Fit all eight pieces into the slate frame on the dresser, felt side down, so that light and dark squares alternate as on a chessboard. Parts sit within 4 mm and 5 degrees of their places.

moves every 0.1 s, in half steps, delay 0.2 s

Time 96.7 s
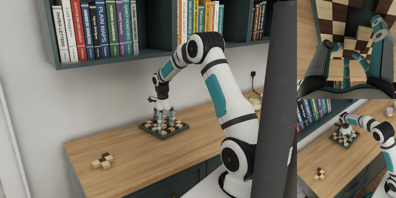C518 R523627523508599507599493489033t500476647i590471644m515521647r486520647l410471644e551520434

R502500499497500505500
R504504501494500508500
R504506501495500505500
R504508499
R501504498
hold
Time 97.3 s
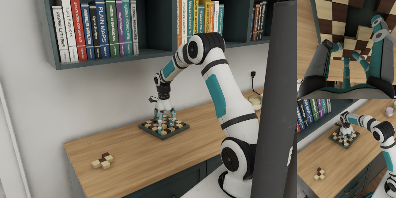C518 R523629524504600504599496489033t500476647i590471644m515521647r486520647l410471644e552520435

hold
R502500499
hold
R503500497
hold
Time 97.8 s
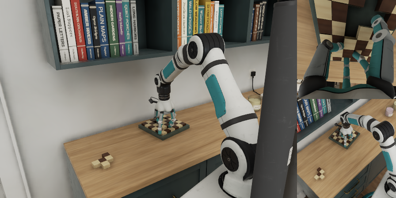C518 R523629523504600504599496489033t500476647i590471644m515521647r486520647l410471644e552521436

R501500498
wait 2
Rt500503499m497498499r502498499
Rt500499500m500499500r500499500
Rm500501500r500501500
Rm500501500r500501500
Rt500499500m500501499
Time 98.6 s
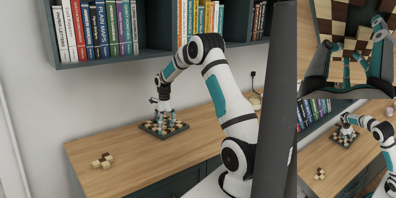C518 R523629523504600504599496489035t500476646i590471644m516521647r485521647l410471644e552521435

Rt500498500i501500499m501501499r499501499l498499499
Rt500493500i503499499m503504499r497504499l497499499
Rt500493500i511496494m502503500r496505499l488496493
Rt500493501i516495490m501501500r498503500l484495490
Rt500495501l485495490
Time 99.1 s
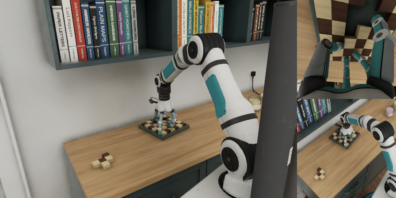C518 R523630523504600504599496489041t500473646i593470643m517524646r483523646l408470643e552521435

Rt500496501i511496491r500499500l489496492
Ri507498494l493498494
Rt500497501
Rt500498501i503499497l498499498
hold
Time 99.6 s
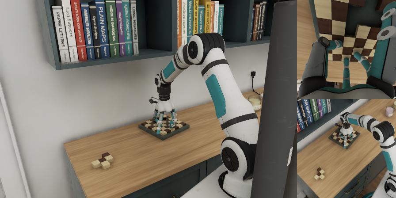C518 R523629523504600504599496489046t500468646i610464631m518525646r482525646l389464631e552521435

R499494496t500493501m503504500r497504500
R492482492t500489501m504506500r496506500
R480476479500502500500t500493500
R465480464t500500499
R444488445499502502500
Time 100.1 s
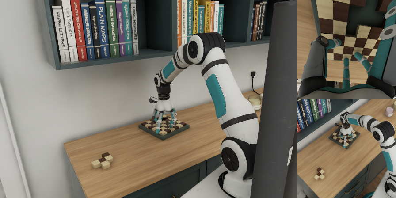C518 R522628523504600504599496489055t500462647i613463629m520528646r480527646l388463629e552520434

R420494424
R405496409499502502500t500501500
R402498406499504502500
R403498408
R403498408497502503500
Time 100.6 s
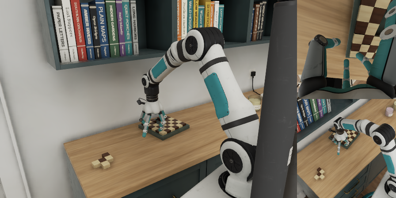C518 R501625503503600503599498486060t500462646i613463629m522531646r478530646l388463629e546515423

R403498408497504503500
R405498408497504503500
R405498408497502503500
R405500408497502503500
R414504418
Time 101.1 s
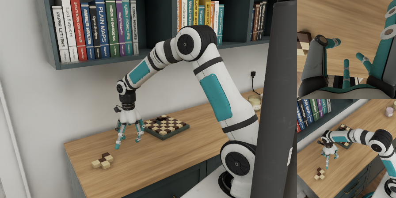C518 R476625480502600502599499484060t500462646i613463629m522531646r478530646l388463629e539514416

R429510434499502502500
R453516455
R477520475499502502500
R493516489
R499508496
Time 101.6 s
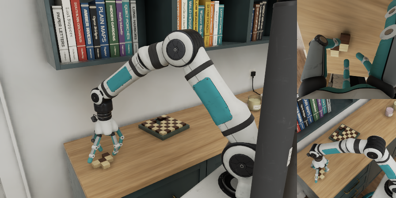C518 R454628459501600501598499482060t500462646i613463629m522531646r478530646l388463629e529517411

R502502499
hold
hold
hold
hold
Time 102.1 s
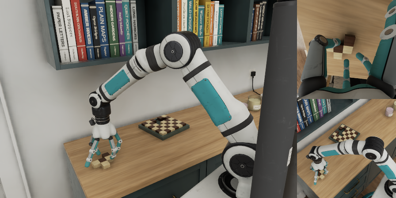C518 R453631458500600500598500481060t500462646i613463629m522531646r478530646l388463629e528517411

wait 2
R502496501
hold
R504498501
hold
R502500499t500501500m500499500r501499500
R504508499t500504500m498496500r503496500
R506516498501498502500t500508500m496493500r505494500
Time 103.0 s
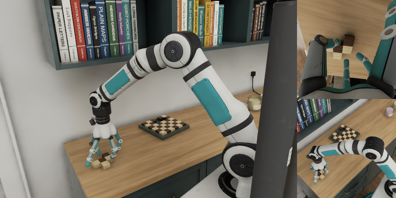C518 R453630459500600500598500481060t500462646i613463629m522531646r478530646l388463629e528517411

R504518499t500510500m494491500r506492500
R502516499t500511500m493491500r507491500
R502512499t500511500m493491500r507490500
R504506499t500501499m499499499r501498499
Rt500503498i498501502m498497498r502497498l503501503
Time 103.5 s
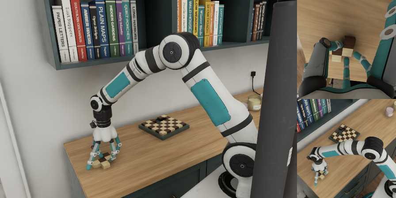C518 R453635458500600500598500482036t500474646i613463629m515521647r485521647l388463629e527518412

Rt500505496i495502505m497496496r503496496l506502505
Ri494502505m497497498r503497498l506502505
Rt500506498i494502505m496496498r504496498l506502505
Ri494502505l506502505
Ri494502505l506502505
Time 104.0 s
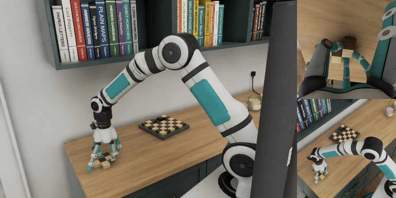C518 R453636458500600500598501482034t500475645i608465633m515520646r485520646l393465634e527518412

R502496501t500505498i494502504m497497498l506502504
R502482501i494502504l505502504
R504466501i493502504r503496498
R511456510500490500500i493502504l503501502
R518454522500474500500i494502503l499499499
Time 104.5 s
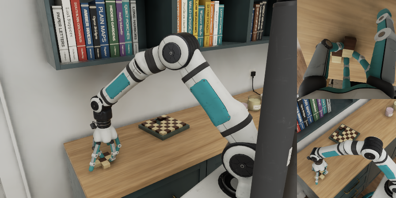C518 R454633459500600500598500482034t500476646i599468640m515520646r485520646l401468640e528517411

R533466545500450500500i495501503
R546480564500428500500t500506498i496501502r504496498l500500499
R553490573500420500500t500506497m496495498r505495497l502501501
R555496574500418500500t500507497m495495498l503502502
R555498572500416500500l505502503
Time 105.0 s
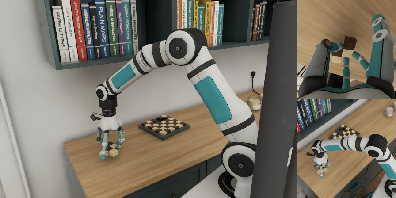C518 R462625470499600500597501526034t500476646i591470644m515520646r485520646l402468641e534516414

R553498573502416499500r505494497
R553498573502418499500
R554498570502418499500
R555498572502416499500i499500500l502500501
R553498573502416499500
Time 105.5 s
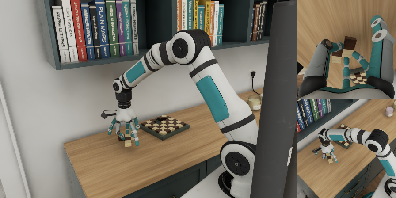C518 R474625488499600500556500583033t500476646i590471645m515520646r485520646l407470644e537517421

R553498573500418500500
R552498571500418500500
R552498571502418499500
R554498570502418499500
R554498570502416499500
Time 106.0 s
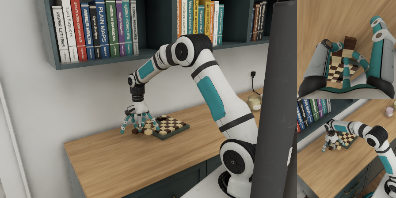C518 R490625511499600500472500596033t500476646i589471645m515520646r485520646l409470644e541522432

R553498573502416499500
R553498573502418499500
R552500569500420500500
R545502558500430500500
R535502546502444499500
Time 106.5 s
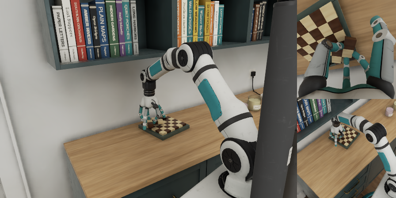C518 R505625531499600500412499547033t500476646i589471645m515520646r485520646l409470644e545530444

R523504531502462499500
R513506517502478499500
R508504506
R504500499
R501500498
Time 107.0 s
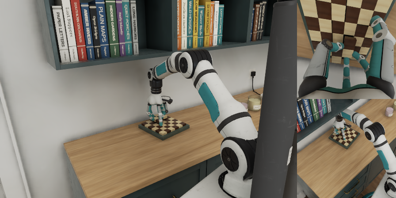C518 R512627541499600500400499509033t500476646i589471645m515520646r485520646l409470645e547535449

hold
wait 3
Rm495495497r506495497
R499498496
hold
Rt500504498m496497498r504497498
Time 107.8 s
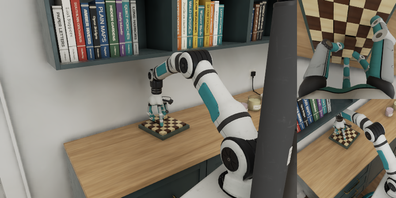C518 R512627541499600500400499510033t500476646i589471645m515520646r485520646l409470645e547535449

Ri501500500
hold
Ri501500500
R501500498
R501502498499500498500
R502504499
R502506499
R501504498
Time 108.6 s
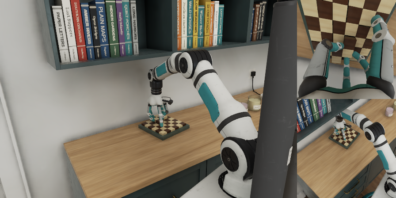C518 R512628540500600500400500510034t500476646i590470645m515520646r485521646l409470645e546536449

R501500498
hold
hold
R501502498
R503504497500498500500
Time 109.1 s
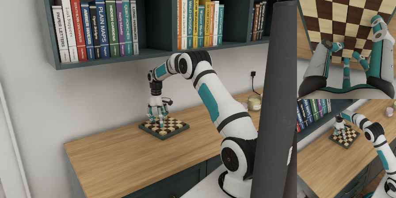C518 R512629541500600500400500510034t500476646i590470645m515520646r485521646l409470645e546536449

hold
R501500498
hold
hold
hold
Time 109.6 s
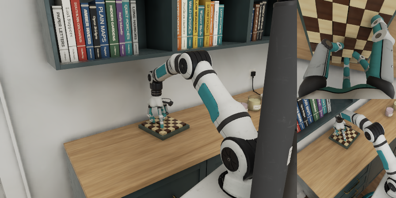C518 R512630540500600500400500509034t500476646i590470645m515520646r485521646l409470645e546536449

Rt500502499m498498499r502498499
R502498499t500499500m500499500r500499500
Rm500501500r500501500
Rm500501500r500501500
Rt500499500m501501500r499501500
Rm501501500r499502500
Rt500497500i505498497m502503500r498503500l495498497
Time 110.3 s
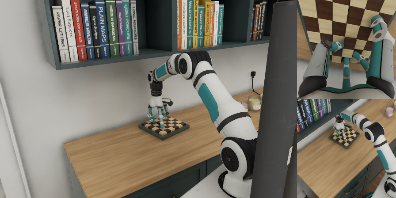C518 R512630540500600500400500509036t500474646i590470645m515521647r485521647l409470645e546536450

Rt500497500i513496493l488496492
Ri514496491l488496492
Ri512496492r499501500l487496491
Rt500499500i507498494
Ri508498493
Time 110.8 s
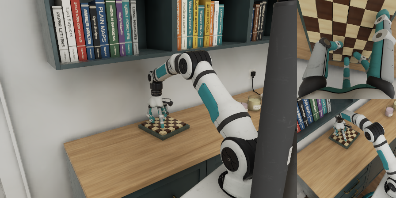C518 R512630540500600500400500509042t500471646i602467638m517523647r483524647l400467639e546536450

Ri507498494m500501500l497500497
Rl498500498
Ri504499497
R501490498t500496500i502499498m503503500r498503500l498499498
R501474498t500493500m505506500r496506500
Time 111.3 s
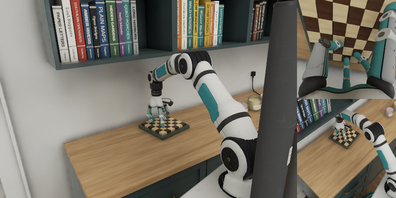C518 R512630540500600500400500509044t500470646i611464631m517524647r482524646l390464632e546536450

R504462491505500503500t500491500m506508500r494508500l498499498
R510460475514500505500i501500499
R518456460521500509500
R521454449528500511500
R524456444530500513500
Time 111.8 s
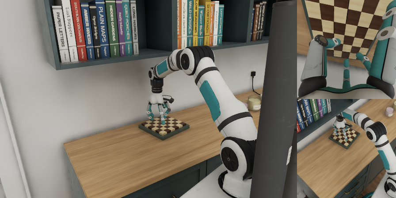C518 R513622537498600507400497509063t500461646i612464630m523532647r477532647l388463629e550525440

R525456439533500514500
R527456439533500514500
R527456439533500514500
R526458441533500514500
R526458441532500512500
